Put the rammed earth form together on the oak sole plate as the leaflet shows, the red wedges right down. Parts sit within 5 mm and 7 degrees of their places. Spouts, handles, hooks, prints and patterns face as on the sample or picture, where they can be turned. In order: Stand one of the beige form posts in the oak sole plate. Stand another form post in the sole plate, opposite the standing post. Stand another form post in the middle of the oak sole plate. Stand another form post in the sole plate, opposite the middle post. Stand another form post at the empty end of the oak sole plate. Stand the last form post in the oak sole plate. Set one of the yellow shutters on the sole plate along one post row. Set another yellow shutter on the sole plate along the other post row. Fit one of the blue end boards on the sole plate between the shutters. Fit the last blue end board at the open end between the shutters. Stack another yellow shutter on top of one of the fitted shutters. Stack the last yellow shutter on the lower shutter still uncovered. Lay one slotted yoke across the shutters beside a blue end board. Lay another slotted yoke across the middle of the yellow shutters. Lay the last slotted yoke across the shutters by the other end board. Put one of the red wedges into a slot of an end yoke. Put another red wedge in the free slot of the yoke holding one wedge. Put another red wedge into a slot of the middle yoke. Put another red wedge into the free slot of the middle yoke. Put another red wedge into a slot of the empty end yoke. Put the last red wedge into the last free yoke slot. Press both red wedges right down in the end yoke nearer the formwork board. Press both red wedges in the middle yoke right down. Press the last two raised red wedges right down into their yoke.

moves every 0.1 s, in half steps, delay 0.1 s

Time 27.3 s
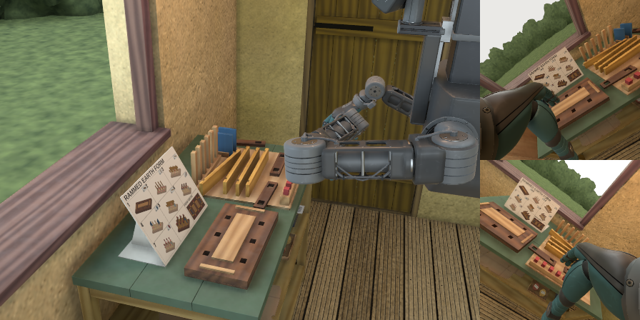C528 R594700682500600500404500526096t515488623i521606624m504606625r487607622e699683656 L557696598500600500596500474096t515512623i521394624m504394625r487393622e539638511

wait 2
Ri501500500r500489501
Ri502500500m501500500r500458494
Rm502500500r502437467
Rm502500500r503451448
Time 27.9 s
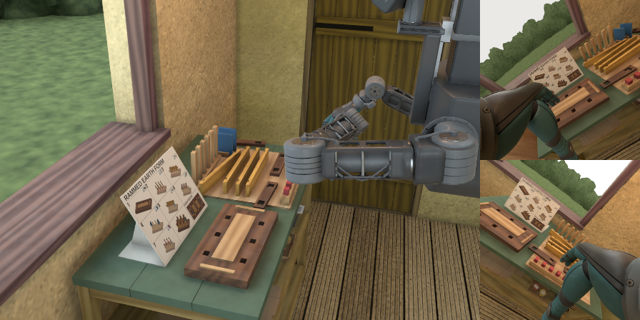C528 R594700682500600500404500526096t515488623i523605624m505606625r488560612e699683656 L557696598500600500596500474096t515512623i521394624m504394625r487393622e539638511

Ri501500500r502480459
Rr501497481
Rr500499493
Rt500501500i500499500m500499500r500500495
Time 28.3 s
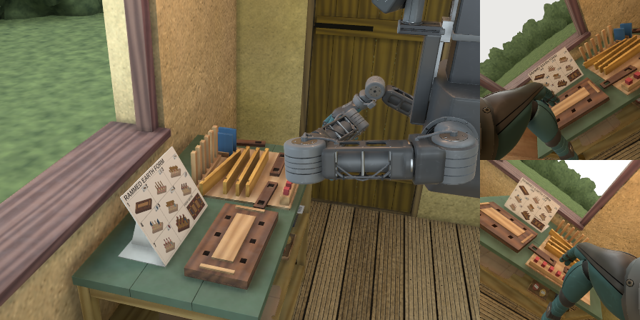C528 R594700682500600500404500526096t515488623i524605624m506606625r490539570e699683656 L557696598500600500596500474096t515512623i521394624m504394625r487393622e539638511

Rt500512501i500485501m500488500r500501496 L493492488500504500500
Ri500485501 L485478469502510501500
Rt500514501i500488500m500488500 L471464446504516500500
Rt500512500i500489500m500488500 L463452428506524502500
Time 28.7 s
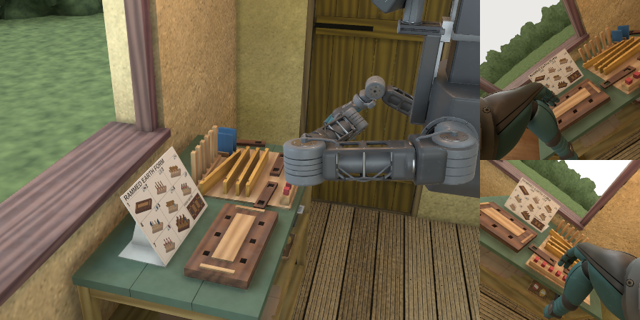C528 R594700682500600499404500526076t515501624i524590625m506594625r490540566e699683655 L554692592499600502594501467096t515512623i521394624m504394625r487393622e537635501

Rt500513500i500489500m500488500 L458446421506526502500e503458359
Rt500505500i500495500m500489500 L457444420506526502500
Rt500504500i500496500m500495500 L457444420505526503500
Rt500503500m500496500 L457444420505528503500
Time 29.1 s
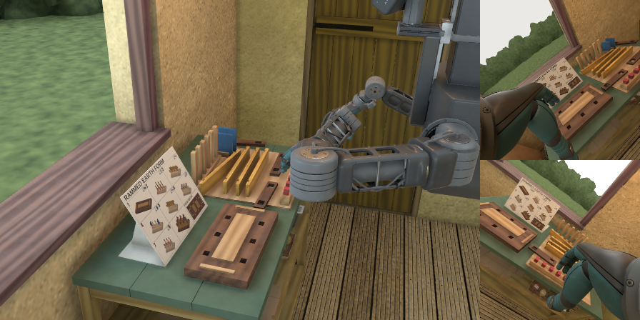C528 R594700682500600499403500526054t515511624i524581625m506580625r490540566e699684656 L545680575498600506586505450096t515512623i521394624m504394625r487393622e541628471

L457444420507528504500e565476363
Rt500503500i500498500m500497500 L455446419507526504500
Rt500510499i500494499m500494499r500500498 L455446419505526503500
Rt500501500i500501500m500501500r500500501 L458446418505526503500
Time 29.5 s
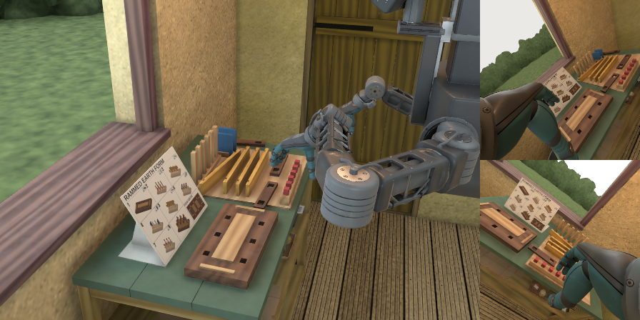C528 R594700682500600499404500526045t515517624i524576625m506576625r490540565e699683656 L536668558497599511574510434096t515512623i521394624m504394625r487393622e557625444

Ri500502500m500502500r500500501 L457442420507526504500
Rr500500501 L455444419506526506500
L455446419506526506500
L455446419504526505500
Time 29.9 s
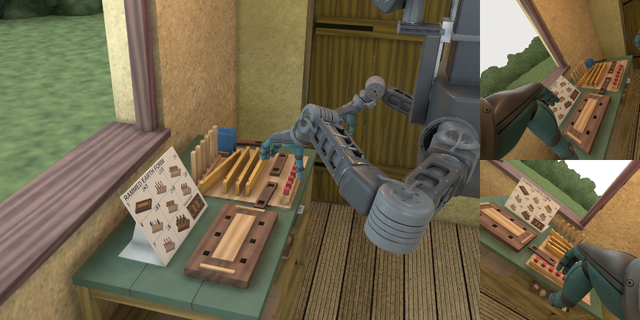C528 R594700682500600499404500526048t515515624i524578625m506578625r490540566e699683656 L526655538496598517558516420096t515512623i521394624m504394625r487393622e574625429

L457444420504528505500
L457444420505528508500
L457446420505528508500
L457446420505526508500
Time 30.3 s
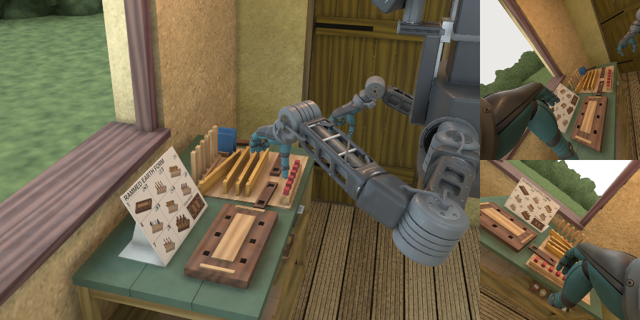C528 R594700682500600499404500526048t515515624i524578625m506578625r490540566e699683656 L517643521494598521540522411096t515512623i521394624m504394625r487393622e583625424

L460448426505524508500
L464454434503522507500
L472466448502518504500
L480476465501512503500
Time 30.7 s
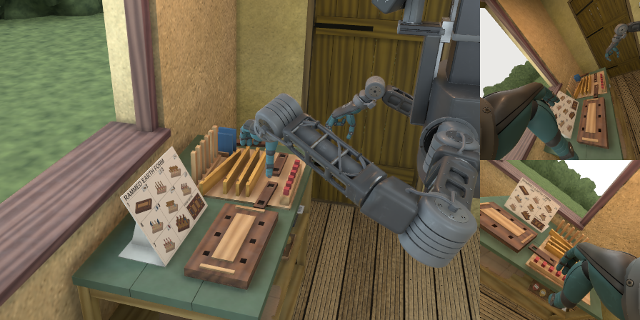C528 R594700682500600499404500526048t515515624i524578625m506578625r490540566e699683656 L511634509494597525527526407096t515512623i521394624m504394625r487393622e584625424

L490488482501506503500
L497496493
L499500497
hold
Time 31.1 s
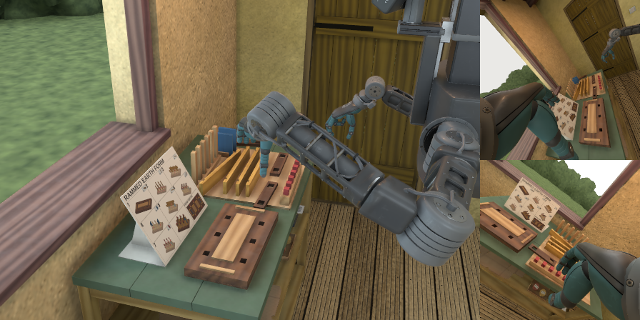C528 R594700682500600500404500526048t515515624i524578625m506578625r490540566e699683656 L509633507493596525524526407096t515512623i521394624m504394625r487393622e584625424

hold
B504500500
B513500500
B525500500
B538500500
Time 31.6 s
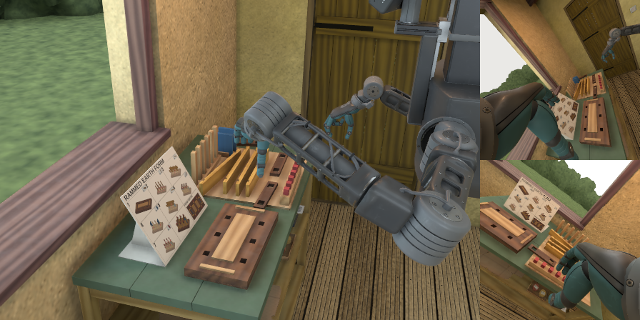C528 R589700683500600499404500526048t515515624i524578625m506578625r490540566e694683657 L505633508493597525524526407096t515512623i521394624m504394625r487393622e579625425

B549500500
B557500500
B563500499
B565500499
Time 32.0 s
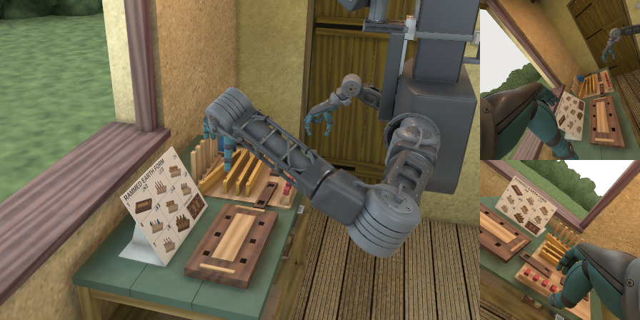C528 R564700691500600500404500526048t515515624i524578625m506578625r490540566e672683663 L479633516493597525524526406096t515512623i521394624m504394625r487393622e556625432

B565500500
B562500500
B557500500
B548500500
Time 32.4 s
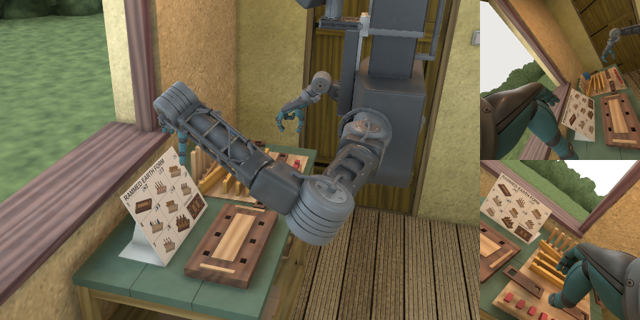C528 R541700697500600500404500526048t515515624i524578625m506578625r490540566e646683670 L456633522493597525524526406096t515512623i521394624m504394625r487393622e531625439

B538501500
B526501500
B514500500
hold
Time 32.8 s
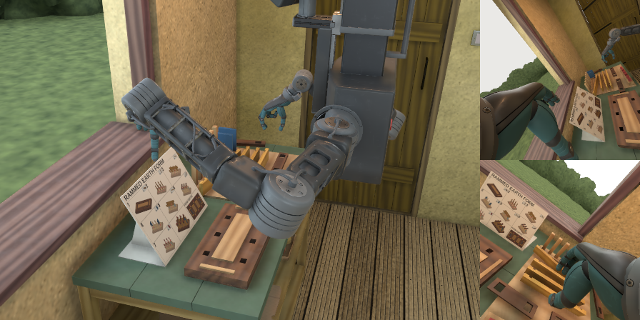C528 R529700700500600499404500526048t515515624i524578625m506578625r490540566e634683674 L444633525493597525524526406096t515512623i521394624m504394625r487393622e519625442

hold
hold
hold
hold
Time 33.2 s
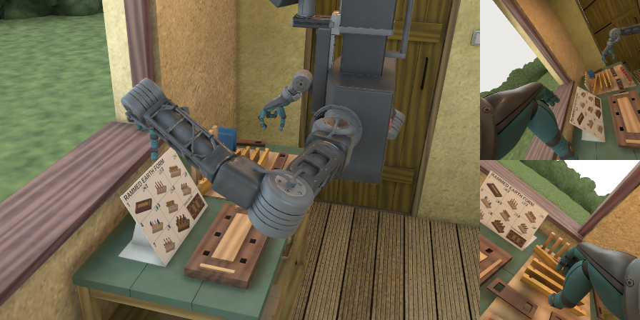C528 R530700700500600500404500526048t515515624i524578625m506578625r490540566e635683673 L445633525493597525524526406096t515512623i521394624m504394625r487393622e519625442

hold
R473502502
R444502502
R416502505
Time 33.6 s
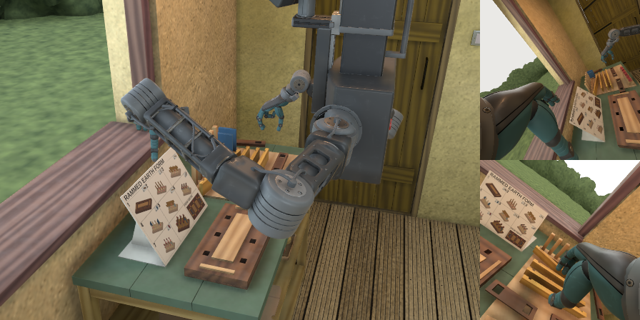C528 R524700700500600499404500526048t515515624i524578625m506578625r490540566e630683678 L445633525493597525524526406096t515512623i521394624m504394625r487393622e519625442

R401504505
R393506507
R391506506
R391508506
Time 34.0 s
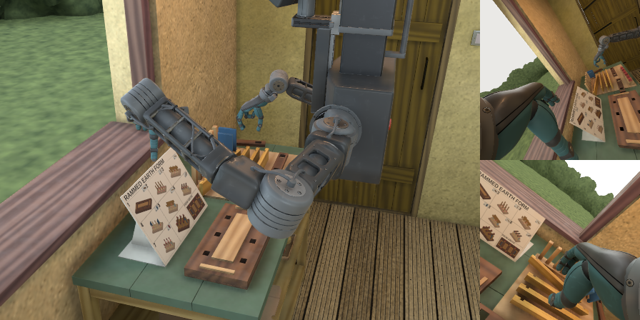C528 R500702701501600500404501526048t515515624i524578625m506578625r490540566e612680693 L445633525493597525524526406096t515512623i521394624m504394625r487393622e519625442

R391512506e399502530
R394514505e397512512
R394518503
R394524505
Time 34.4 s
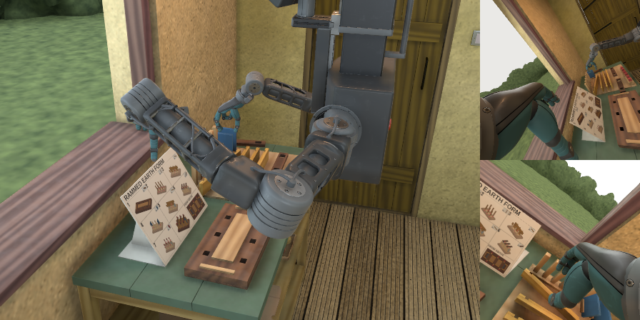C528 R477705703501600500403501526048t515515624i524578625m506578625r490540566e590681697 L445633525493597525524526406096t515512623i521394624m504394625r487393622e519625442

R395530504
R398540503499498502500
R404548502
R423556501
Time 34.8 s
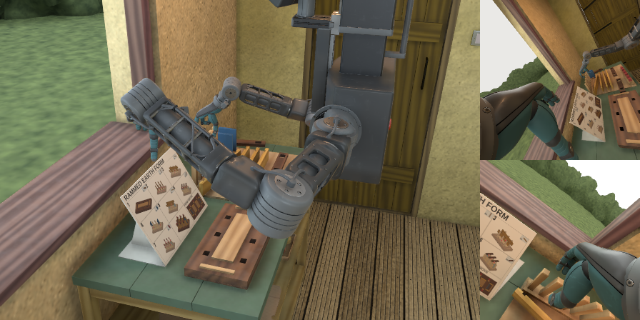C528 R458712703501600499403501525048t515515624i524578625m506578625r490540566e570684692 L445633525493597525524526406096t515512623i521394624m504394625r487393622e519625442

R443560499
R467554500
R482538498
R494518498
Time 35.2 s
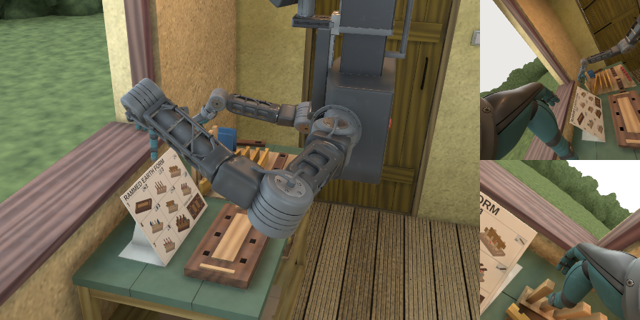C528 R450722703500600499403500525048t515515624i524578625m506578625r490540566e563685688 L445633525493597525524526406096t515512623i521394624m504394625r487393622e519625442

hold
R500502500
hold
hold
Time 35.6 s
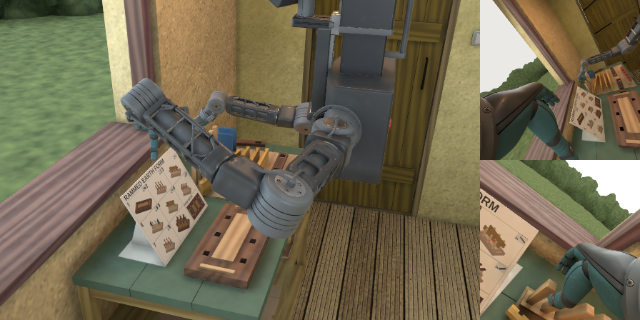C528 R449723703500600499403500525048t515515624i524578625m506578625r490540566e563685688 L445633525493597525524526406096t515512623i521394624m504394625r487393622e519625442

hold
R501514498t500506500i500495500m500495500
R502528497500498500500
R503538495t500505500i500495500m500495500
R501536498t500504500i500495500m500495500
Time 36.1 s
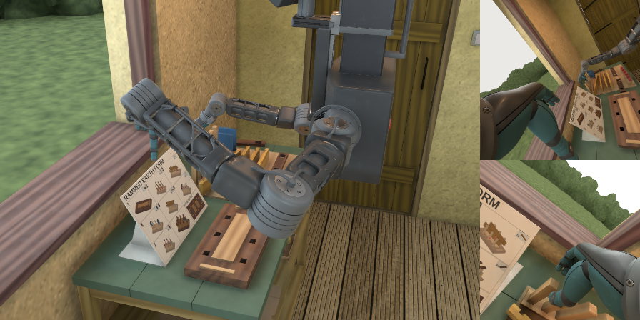C528 R450727703500600499403500525039t515520624i524574625m506574625r490540566e563687687 L445633525493597525524526406096t515512623i521394624m504394625r487393622e519625442

R500532500t500504500i500495500m500495500
R500522500t500504500i500495500m500495500
R500512500t500504500i500495500m500495500
R500504500t500505500i500495500m500495500
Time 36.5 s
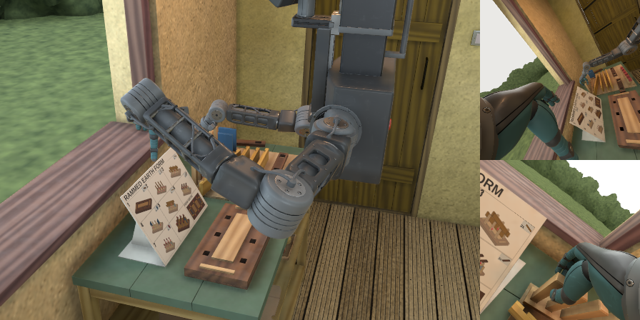C528 R450733703500600499403500524027t515525625i524567625m506567625r490540566e563688686 L445633525493597525524526406096t515512623i521394624m504394625r487393622e519625442

Rt500505500i500495500m500495500
Rt500505500i500495500m500495500
Rt500505500i500495500m500495500
Rt500500499i500497500m500497500
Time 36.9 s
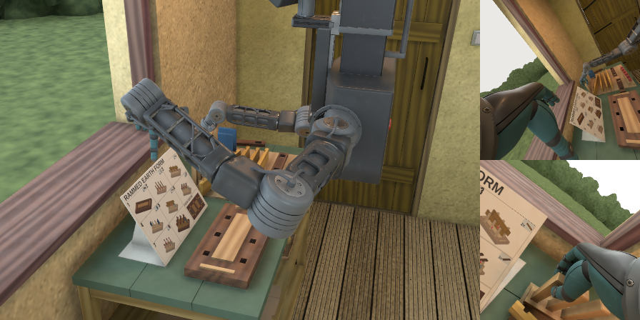C528 R450733703500600499403500524018t515529625i524562626m506562626r490540566e563688686 L445633525493597525524526406096t515512623i521394624m504394625r487393622e519625442

Rt500509497i499497498m500497498r500500499
Rt501518494i499493497m500494496r500500497
Rt502525491i498491496m500491495
R500496500t502523493i498490497r500500497
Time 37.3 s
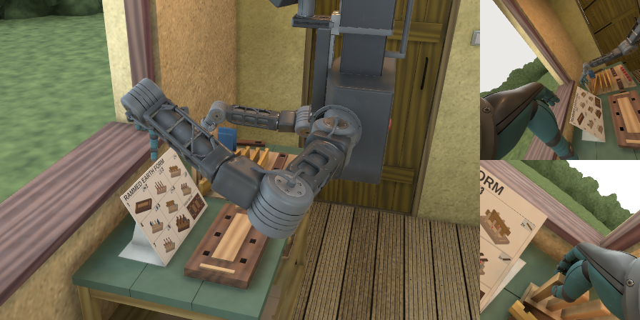C528 R450733703500600499403500524015t515531624i524561625m506561625r490540564e563688686 L445633525493597525524526406096t515512623i521394624m504394625r487393622e519625442

R500478500t502521493m499490496r500500497
R500456500r500500497
R499436502i499489496r500500497
R500426500498500499500
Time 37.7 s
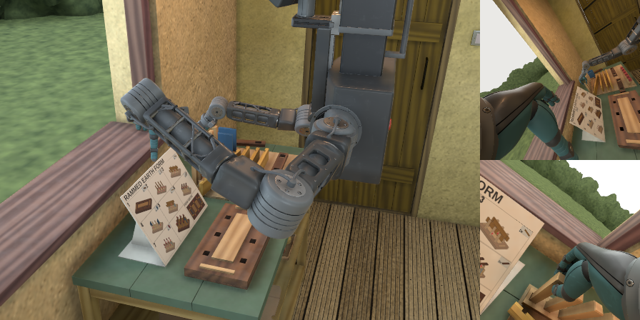C528 R450723703500600499403500524014t515532624i523561625m506561625r490540560e563686687 L445633525493597525524526406096t515512623i521394624m504394625r487393622e519625442

R508432495r500501497
R519446486
R534464455500500500500
R544476424r500501499
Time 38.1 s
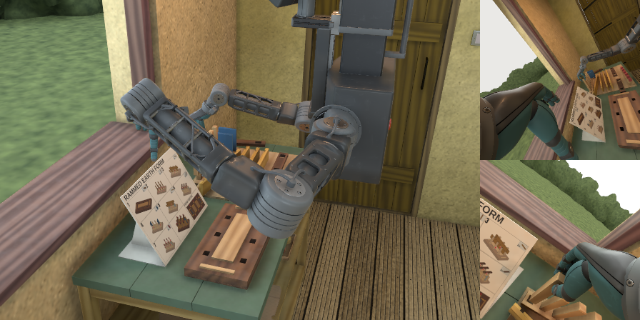C528 R454713699500600499403500525014t515532624i524561625m506561625r490541557e566685690 L445633525493596525524526407096t515512623i521394624m504394625r487393622e519625442

R544488402
R537492395500502500500
R527496391r500501499
R524500389
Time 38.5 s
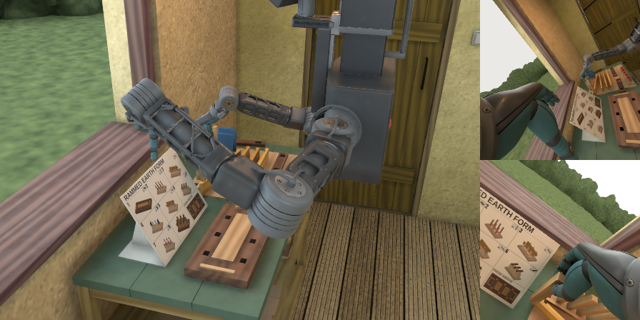C528 R462711677499600499403500525014t515532624i524561625m506561625r490542556e572690686 L445633525493597525524526406096t515512623i521394624m504394625r487393622e519625442

R521502390
R519502389
R517504389499502497500
R515504388
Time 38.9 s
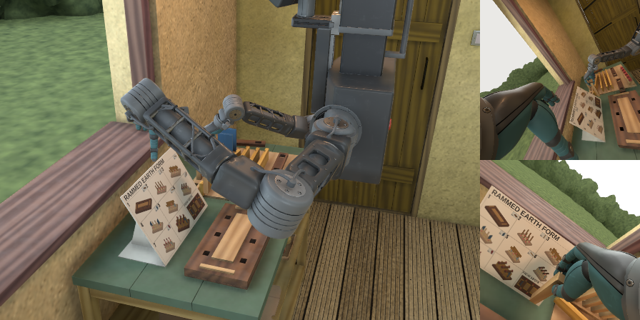C528 R467712654500600499403500526014t515532624i524561625m506561625r490543556e571695679 L445633525493597525524526406096t515512623i521394624m504394625r487393622e519625442

R512506389500502500500
R511508388
R511510388
R511510388
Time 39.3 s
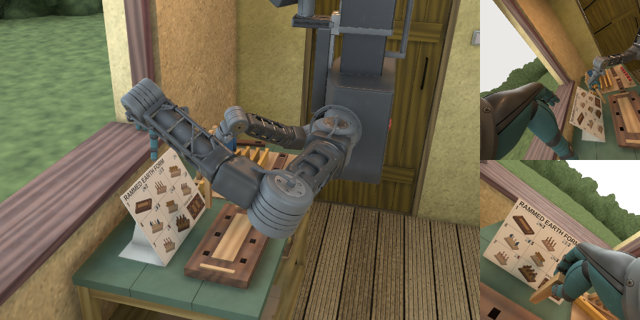C528 R470713627500600499404500527014t515532624i524561625m506561625r490543556e567700667 L445633525493597525524526406096t515512623i521394624m504394625r487393622e519625442

R508512388
R505516389500502500500e471512438
R502518390e471508438
R501522391e473506435
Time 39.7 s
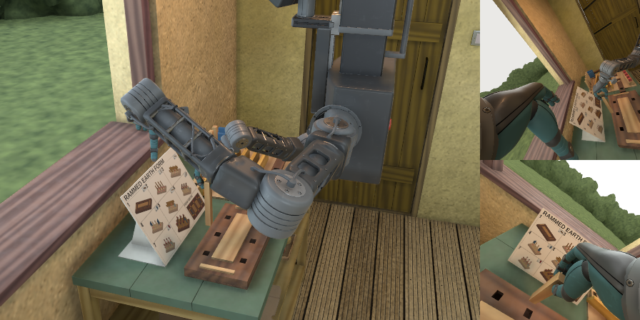C528 R472716606500600499404500528014t515532624i524561625m506561625r490543556e561703654 L445633525493597525524526406096t515512623i521394624m504394625r487393622e519625442

R497526401
R493528415
R491524444
R490520467
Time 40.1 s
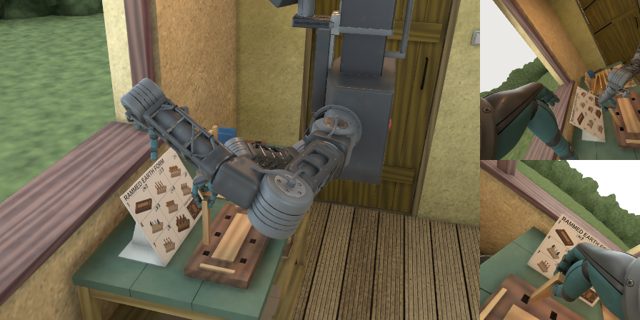C528 R471721589500600499404500528014t515532624i524561625m506561625r490543556e557704643 L445633525493597525524526406096t515512623i521394624m504394625r487393622e519625442

R494512487
hold
hold
hold
hold
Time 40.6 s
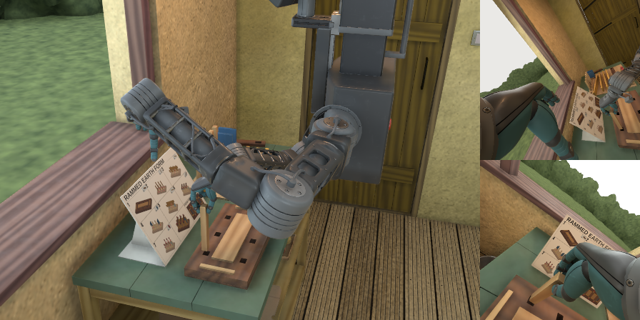C528 R470723587500600499404500528014t515532624i524561625m506561625r490543556e557704641 L445633525493597525524526406096t515512623i521394624m504394625r487393622e519625442

R500500500500502500500
hold
hold
hold
R502512501
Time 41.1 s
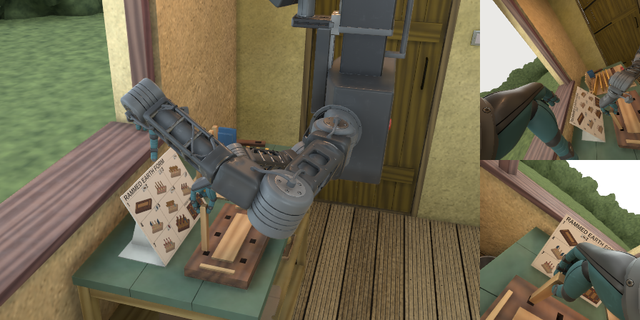C528 R470723587500600499404500529014t515532624i524561625m506561625r490543556e557704641 L445633525493597525524526406096t515512623i521394624m504394625r487393622e519625442

R504522500
R504526500
R503522499
R500526500
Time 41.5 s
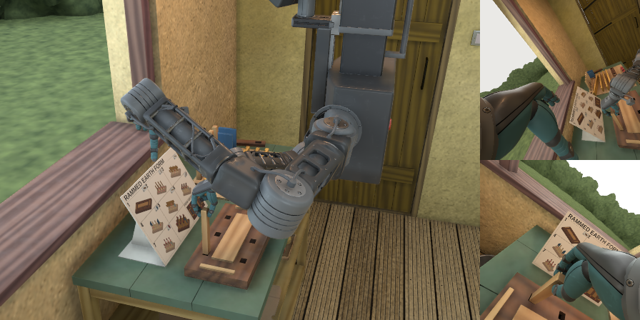C528 R471728587500600499404500529014t515532624i524561625m506561625r490543556e559705641 L445633525493597525524526406096t515512623i521394624m504394625r487393622e519625442

R500532500
R500530500
R500524500t503521493m500489495
R500514500
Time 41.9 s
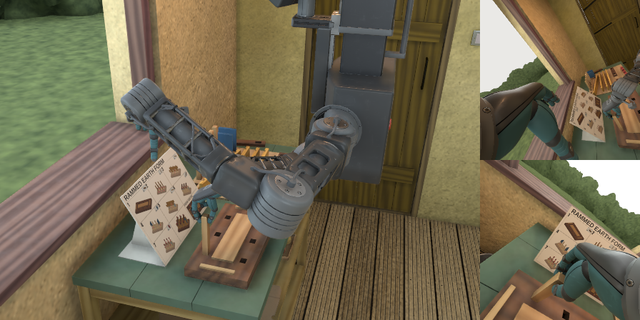C528 R471734587500600499404500529014t515532624i524561625m506561625r490543556e561705642 L445633525493597525524526406096t515512623i521394624m504394625r487393622e519625442

hold
R502502501
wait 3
Rt501511497i499495498m499495498
Rt499500500i500499500m500499500
Rt500498500i500502500m500502500
Rt500496500i500504500m500504500
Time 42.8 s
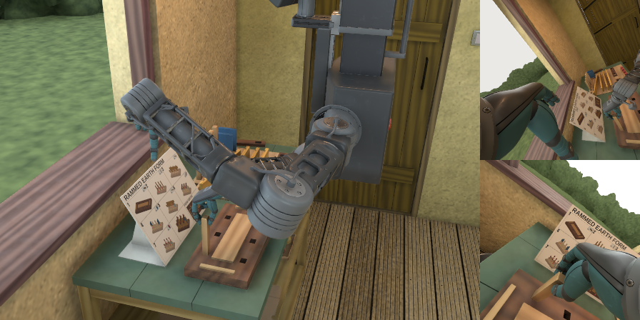C528 R471734587500600499404500529018t515529624i524562625m506562625r490543556e561705642 L445633525493597525524526406096t515512623i521394624m504394625r487393622e519625442

Rt500491500i500511500m500511500r500499502
Rt500485500i500516500m500516500r500498506
Rt500489500i500512500m500512500r500497507
Rr500499506
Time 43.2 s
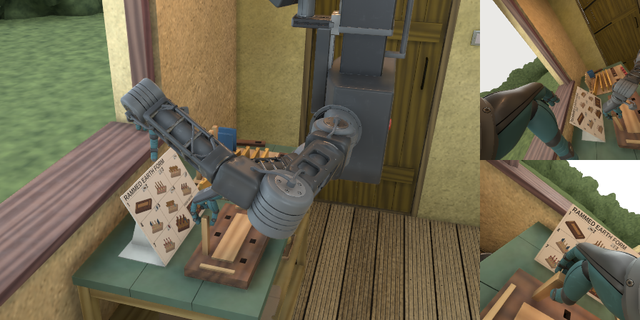C528 R471734587500600499404500529046t515516624i524577625m506577625r490541561e561705642 L445633525493597525524526406096t515512623i521394624m504394625r487393622e519625442

Rr500500504
Rr500500503
R500488500
R498464499e488494504
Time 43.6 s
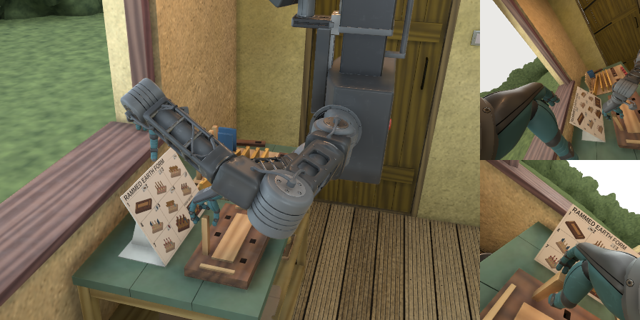C528 R471734587500600499404500529049t515515624i524578625m506579625r490540566e561705642 L445633525493597525524526406096t515512623i521394624m504394625r487393622e519625442

R498448506
R495448518
R494460546
R491472577
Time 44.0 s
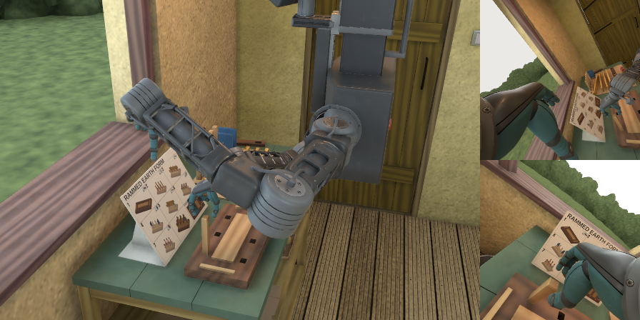C528 R470724590499600499404500529049t515515624i524578625m506579625r490540566e558704644 L445633525493597525524526406096t515512623i521394624m504394625r487393622e519625442

R487480601e507490574
R487486608500498500500e509484582
R486488610e515484576
R488492607
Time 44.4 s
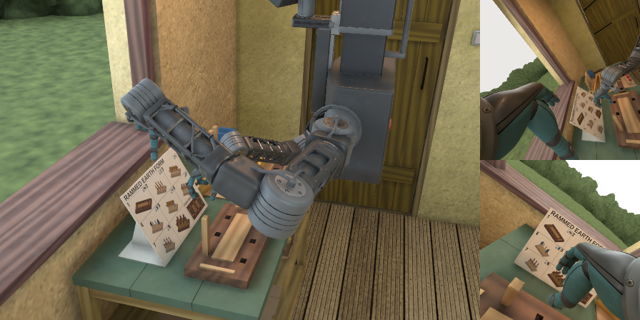C528 R467720611500600499404500528049t515515624i524578625m506579625r490540566e561701660 L445633525493596525524526407096t515512623i521394624m504394625r487393622e519625442

R487494606
R487496608500498500500
R487496608
R487496608
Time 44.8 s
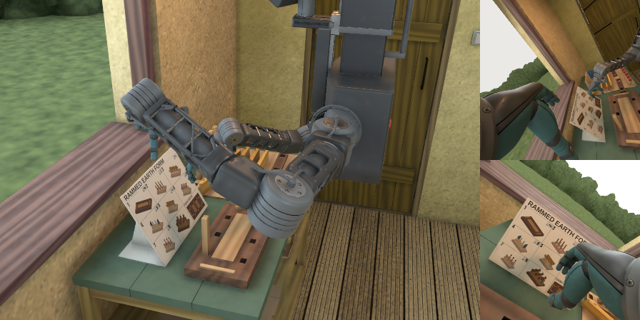C528 R464719633500600499404500527049t515515624i524578625m506579625r490540566e565698672 L445633525493597525524526406096t515512623i521394624m504394625r487393622e519625442

R487498608
R487498608e520472551
R487500608500498500500
R486500610
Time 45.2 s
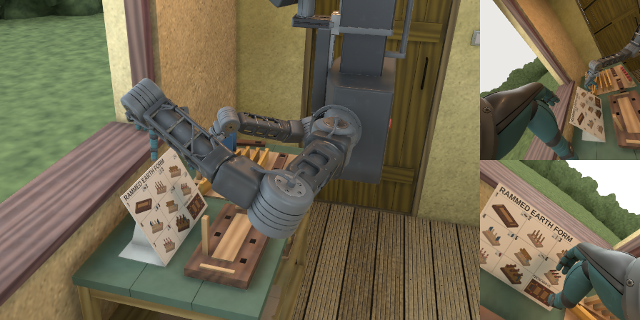C528 R461719659500600499403500526049t515515624i524578625m506579625r490540566e569692682 L445633525493596525524526407096t515512623i521394624m504394625r487393622e519625442

R487502608
R487502608
R487502608
R487502608500498500500
